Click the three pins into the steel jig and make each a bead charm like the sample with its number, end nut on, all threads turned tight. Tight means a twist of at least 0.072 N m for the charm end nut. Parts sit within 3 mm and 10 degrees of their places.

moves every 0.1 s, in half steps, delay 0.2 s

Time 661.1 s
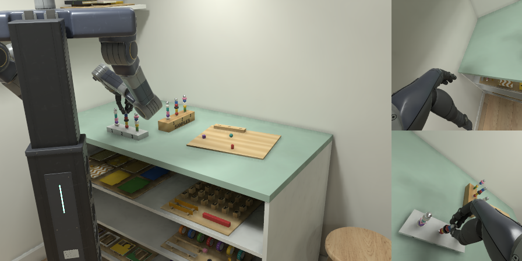C521 R412639687500600500570500572005t515536624i525555626m505555624r490543556l478542551e449612617 L319608662500600500518500402096t515512623i521394624m504394625r487393622l472396602e360609595

Rt500498500i500502500m500503500
Rt500497500i500504500m500504500
Rt501496499i501509500m500505500r500499502l500499501
Rt501497500i499506499m501504500r500497503l501498505
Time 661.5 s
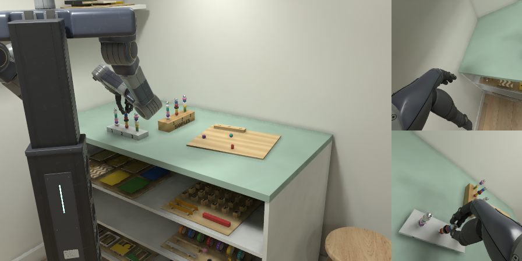C521 R412639687500600500570500572010t513533624i525558626m505558625r490543556l478542551e449612617 L319608662500600500518500402096t515512623i521394624m504394625r487393622l472396602e360609595

Rt501499500r500499505l500499504
Ri499500499r500499503l501498504
Ri499499500r500500502l500499504
Rr500500502l501499504
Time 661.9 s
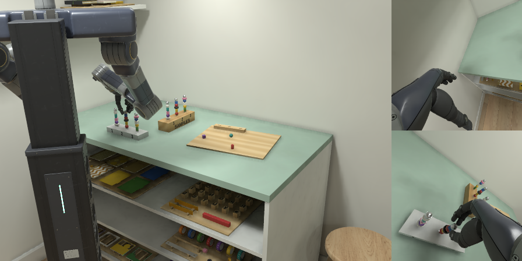C521 R412640687500600500570500572018t514530624i524564625m506563625r490541560l478540555e449612617 L319608662500600500518500402096t515512623i521394624m504394625r487393622l472396602e360609595

Rr500500502
Rr500500502
Rr500500502l500500501
Rr500500502
R500498498500488500500t501498500i500502500m500502500r500500502
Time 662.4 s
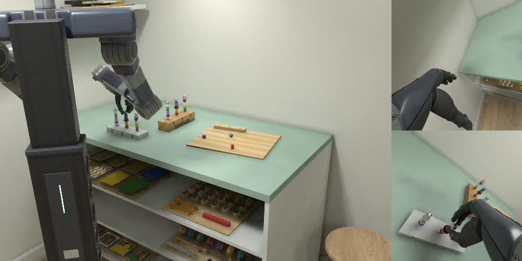C521 R412640687500600500570500572017t514530624i524563625m506563625r490541563l479539559e449612617 L319608662500600500518500402096t515512623i521394624m504394625r487393622l472396602e360609595

R500498498500464500500e526502484
R499498496500440500500r500499501
R501498496500424500500
R500498498500424500500e544506457
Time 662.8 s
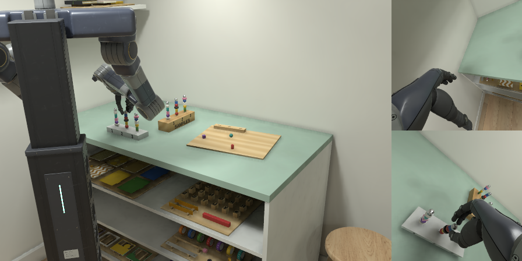C521 R412639687500600500555500584021t515529624i524565625m506564625r490541565l479539560e452612615 L319608662500600500518500402096t515512623i521394624m504394625r487393622l472396602e360609595

R500498498500434500500
R500498498500454502500
R500498498500480502500
hold
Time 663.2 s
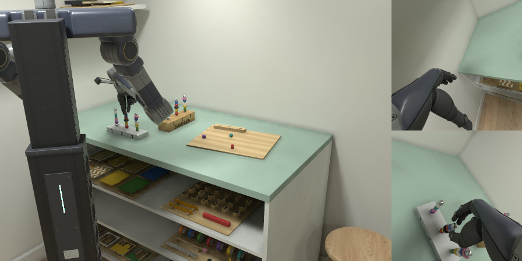C521 R412639686501600500505500600021t515528624i524565625m506565625r490540566l479539560e461614607 L319608662500600500518500402096t515512623i521394624m504394625r487393622l472396602e360608595

R498498498500500500500
Rt500505500i500495500m500496500
hold
Ri500495500m500496500
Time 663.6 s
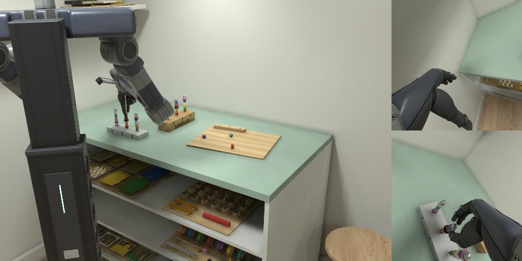C521 R412639687500600500500500600021t515529624i524565625m506564625r490540566l479539560e462614605 L319608662500600500518500402096t515512623i521394624m504394625r487393622l472396602e360608595

Rt500504500i500495500m500496500
Ri500495500m500496500
Rt500499500i500494500m500496500
Rt500502499i500498499m500499500
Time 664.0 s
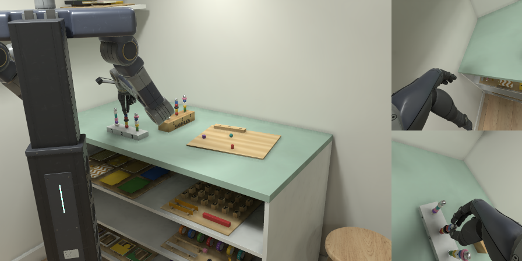C521 R412639687500600500500500600010t515534624i524558626m506559625r490540566l479539560e462614605 L319608662500600500518500402096t515512623i521394624m504394625r487393622l472396602e360608595

Rt500508498i499497499m500498499r500501499l500500499
Rt501515496i499496498m500497498r500500497l501500497
Rt501516495i499494497m500495497
Ri498492497m500493497r500500497l501501497
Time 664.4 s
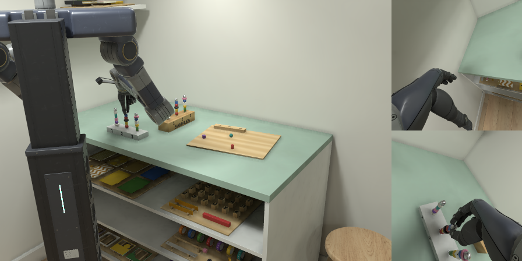C521 R412639687500600500500500600008t515534624i524557626m506558625r490540565l478539559e462614605 L319608662500600500518500402096t515512623i521394624m504394625r487393622l472396602e360608595

Rr500500497l501501497
Ri498493498r500500497
Rr500500497l500500498
hold
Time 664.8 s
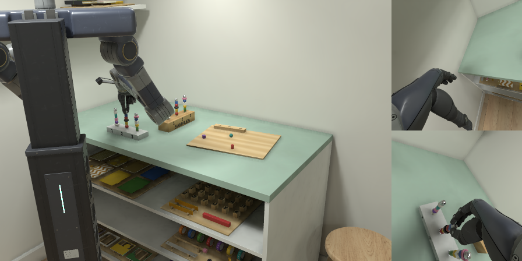C521 R412639687500600500500500600006t515536624i524556625m507558625r490540561l479540555e462614605 L319608662500600500518500402096t515512623i521394624m504394625r487393622l472396602e360608595

Rr500501497l500500498
hold
R500498498500516500500t502519493i498490496m499489495l500501499
R500500498500542500500t503521492i498489496r499501499l500501499
R498500498502562500500e469498533
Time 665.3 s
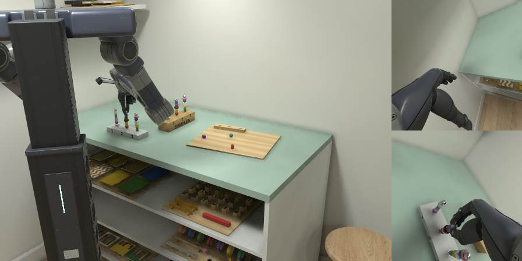C521 R412639687500600500500500600006t515536624i524556625m507558625r491541557l479540552e462614605 L319608662500600500518500402096t515512623i521394624m504394625r487393622l472396602e360608595

R498500498502568498500t503522492m499489495r499501499l500501499
R500500498500568498500r500501499
R500500498500568500500r500502499
R500500498500552500500
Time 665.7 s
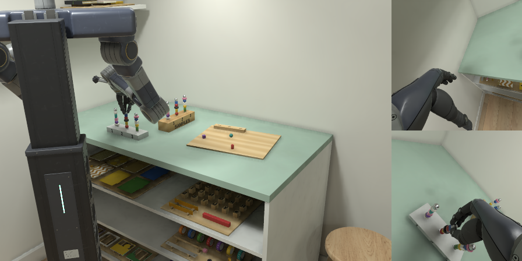C521 R412639687500600500541500591005t515536624i524555625m506558625r490542557l478541551e456613611 L319608662500600500518500402096t515512623i521394624m504394625r487393622l472396602e360609595

R500498498500524500500
R500500498t504518493i497492496m500490495
Rt503514495i498493497m500491496
hold
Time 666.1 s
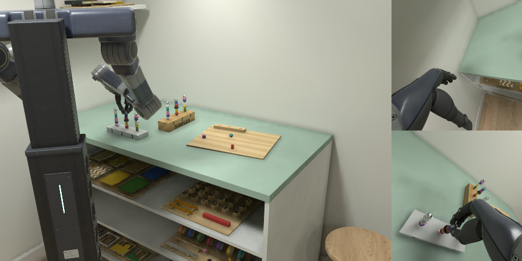C521 R411639687500600500571500571005t515537624i524555625m506558625r490543556l478541551e449612617 L319608662500600500518500402096t515512623i521394624m504394625r487393622l472396602e360609595

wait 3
R500502498
hold
Rt503516494
Rt503518493i497491497m499490496
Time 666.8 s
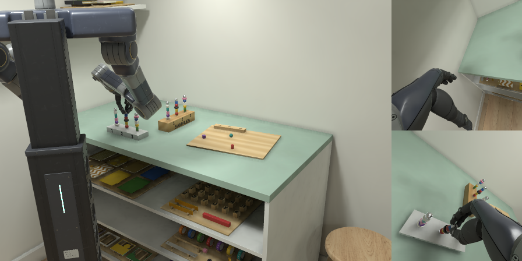C521 R411639687500600500571500571005t515536624i524555625m506558625r490543556l478541551e449612617 L319608662500600500518500402096t515512623i521394624m504394625r487393622l472396602e360609595

Rt503515495i498493498m500492497
Rt501505499i499498499m500497499
Rt500499500i500501500m500501500
Rt500498500i500502500m500502500
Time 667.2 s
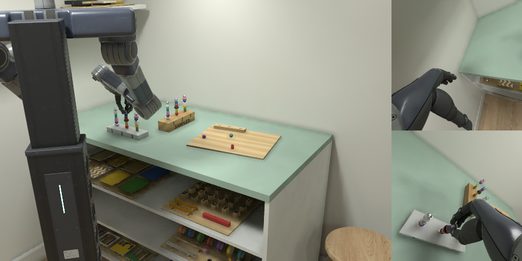C521 R411639687500600500571500571005t515536624i524555626m506557625r490543556l478541551e449612617 L319608662500600500518500402096t515512623i521394624m504394625r487393622l472396602e360609595

Rt500497500i500503500m500503500
Rt500497500i500504500m500504500
R500498498t500497500
Ri500504500r500498502l500499501
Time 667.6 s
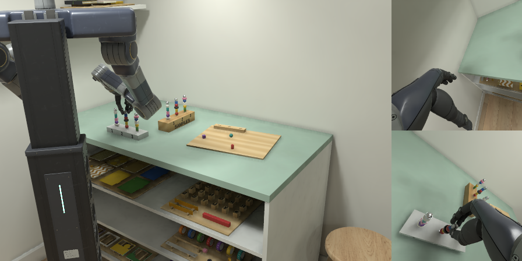C521 R411640687500600500571500571010t515534624i524557626m506559625r490543556l478541551e449612617 L319608662500600500518500402096t515512623i521394624m504394625r487393622l472396602e360609595

Rr500499504l500499503
Rr500498507l501497504
Rl501499505
Rr500500504
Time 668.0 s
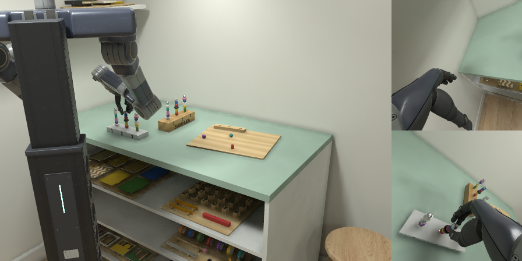C521 R411640687500600500571500571017t515531624i524562625m506563625r490542558l478541552e449612617 L319608662500600500518500402096t515512623i521394624m504394625r487393622l472396602e360609595

Rr500500502l500500503
Rr500500502
Rl500500502
Rr500500501
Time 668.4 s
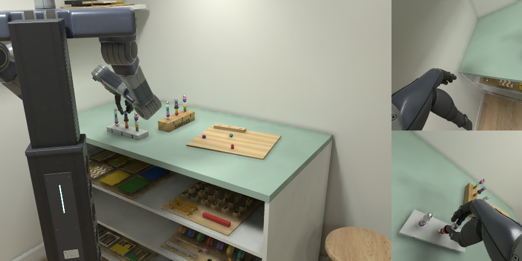C521 R411640687500600500571500571017t515530624i524563625m506563625r490541565l478539558e449612617 L319608662500600500518500402096t515512623i521394624m504394625r487393622l472396602e360609595

Rr500499501
R500498498500490500500t500498500i499502500m500502500
R500498498500470500500e524502486
R501498496500450500500t500499500
R503498495500434500500
R501498496500426500500e544508455
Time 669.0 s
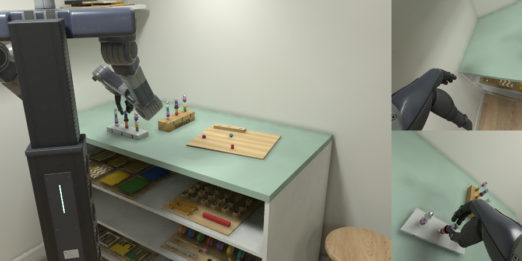C521 R411640687500600500563500578020t515529624i523564625m506564625r490540566l478539559e451612616 L319608662500600500518500402096t515512623i521394624m504394625r487393622l472396602e360609595

R500498498500424500500
R500498498500430500500
R500498498500442502500
R502498498502460502500e527492490
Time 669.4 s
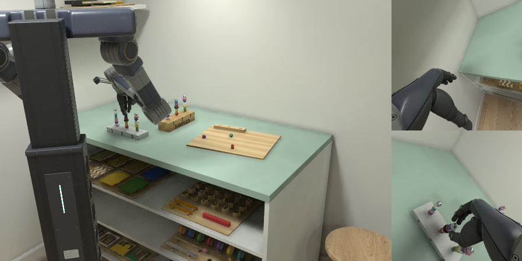C521 R412640686501600499513500599021t515529624i523565625m506565625r490540566l478539559e460614607 L319608662500600500518500402096t515512623i521394624m504394625r487393622l472396602e360608595

R502498498502482500500
hold
hold
Rt500505500i500495500m500496500
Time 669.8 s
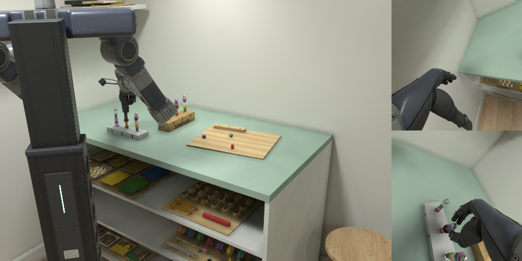C521 R412639686500600500483500598021t515529624i523565625m506565625r490540566l478539559e466613604 L319608662500600500518500402096t515512623i521394624m504394625r487393622l472396602e360609595

hold
Rt500505500i500495500m500495500
Rt500505500i500494500m500495500
Ri500494500m500495500
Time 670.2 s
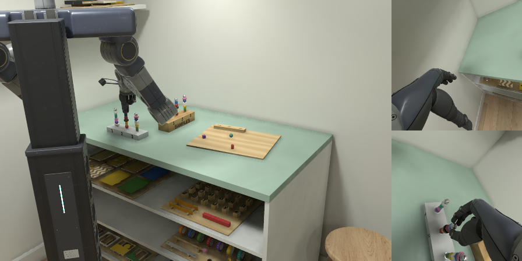C521 R412639686500600500483500598013t515533624i523561626m506561625r490540566l478539559e466613604 L319608662500600500518500402096t515512623i521394624m504394625r487393622l472396602e360608595

Rt500500499i500499499m500495500
Rt500502499i500496499m501500500
Rt501509497i499495498m500499498r500500499
Rt501514497i499492498m500497498r500500497l501500497
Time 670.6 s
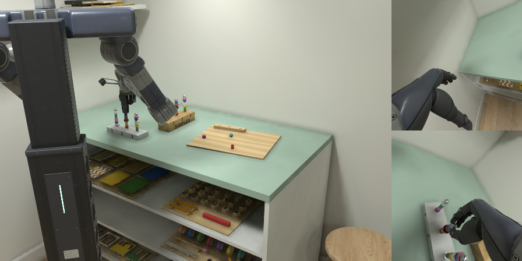C521 R412639686500600500483500598009t515533625i524558626m506557626r490540566l478539559e465613604 L319608662500600500518500402096t515512623i521394624m504394625r487393622l472396602e360608595

Rt501513497
Rr500500497
Rm500495498r500500497l501501498
Rl501501498
Rt502512496i498492497r500500497l500500498
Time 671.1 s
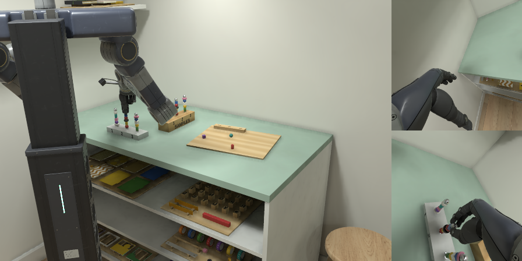C521 R412639686500600500483500598007t515536625i525558626m506558625r490540562l479539556e465613604 L319608662500600500518500402096t515512623i521394624m504394625r487393622l472396602e360609595

Rl500500498
Rr500501497l500500498
Rl500501498
R500500498500514500500t502517494i497490497m499493497
R498500498498540500500t503519493i497490496m499492496r500501499l500501499
R497498496498558500500i497489496m499491496l500501499
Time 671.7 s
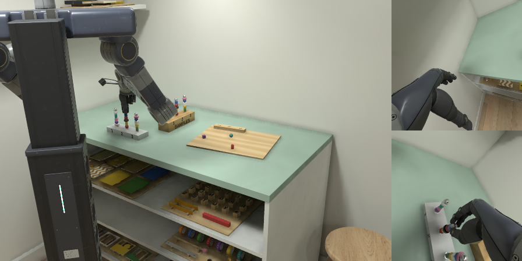C521 R412639687500600500484500599006t515536625i525557626m507557625r490541558l479541552e466613604 L319608662500600500518500402096t515512623i521394624m504394625r487393622l472396602e360608595

R497500496500562500500t505520492r499501499
R497500496500562500500t506522492i498489496m500489495r499501499
R497500496500562498500t507522491i498491496e468490543
R500500498500562498500m499487494r500501499
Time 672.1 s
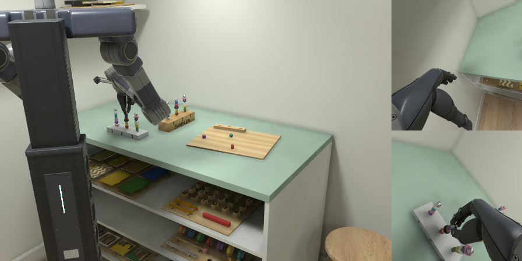C521 R412639686500600500526500596006t512536624i524555625m506559625r490542557l478542551e459614607 L319608662500600500518500402096t515512623i521394624m504394625r487393622l472396602e360608595

R500502498498562500500t508522491
R497502496498548500500i499494498
R497500496500524500500t501519492i499497499m500488495
Rt497513495i499494498m500493497
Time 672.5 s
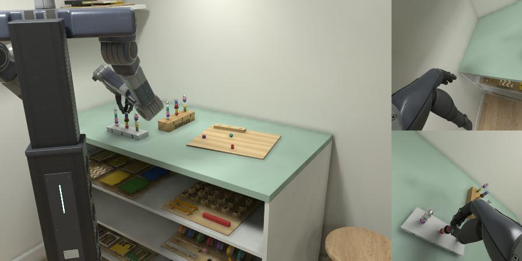C521 R411639686500600500567500575000t520541623i522550623m506559625r490543556l478542551e451612616 L319608662500600500518500402096t515512623i521394624m504394625r487393622l472396602e360609595

Ri498491496
Ri498490496
R499498496t497508496i498491496m500497498r500500501
Rt497499500i499498499m500503501r500499502l501499503
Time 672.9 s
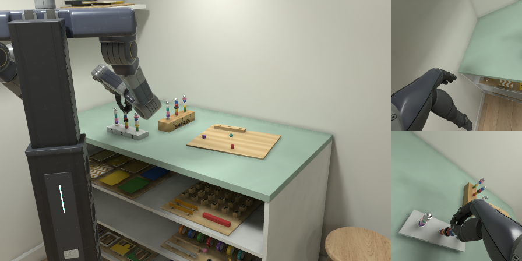C521 R411640687500600500571500570000t520547621i524555625m506552623r490543556l478542551e449612617 L319608662500600500518500402096t515512623i521394624m504394625r487393622l472396602e360609595

Rt496488502i500505500m500509502r500498505l501498507
Rt496484503i500508500m500511503r500498508l500498505
Rt496484503r500499507
Rt495484503l500500502
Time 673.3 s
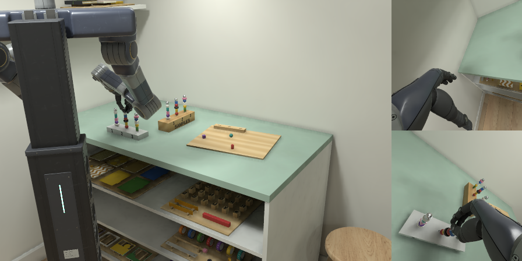C521 R411639687500600500571500570000t519544621i524558625m506557624r490541560l479540556e449612617 L319608662500600500518500402096t515512623i521394624m504394625r487393622l472396602e360609595

Rt495490501r500500502
Rt498497500
Rt500502500l501500501
Rt501504500
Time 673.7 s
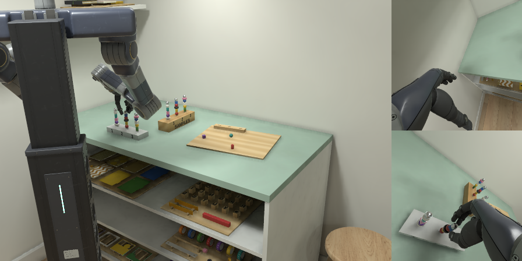C521 R411639686500600500571500570022t514527625i524563625m506563626r490540566l478540558e449612617 L319608662500600500518500402096t515512623i521394624m504394625r487393622l472396602e360609595

hold
Rt501502500
hold
hold
R500498498500478500500t500498500i500501500m500502500
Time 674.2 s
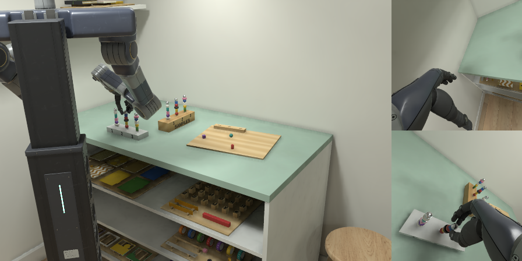C521 R411639686500600500571500570018t515530624i524563625m506563626r490540566l479539559e449612617 L319608662500600500518500402096t515512623i521394624m504394625r487393622l472396602e360609595

R502500498500456500500e531506477
R502500498500442500500
R502498498500432500500
R502498498500436502500
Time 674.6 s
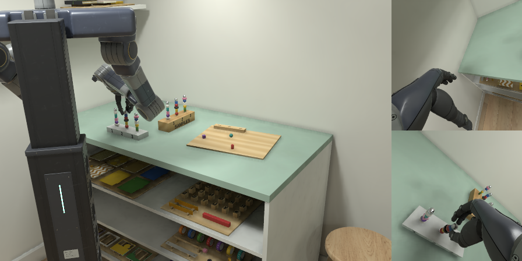C521 R412640686500600500554500584020t515529624i524564625m506565626r490540566l479539559e452613615 L319608662500600500518500402096t515512623i521394624m504394625r487393622l472396602e360609595

R500498498502450502500e530500473
R498498498502472500500
hold
hold
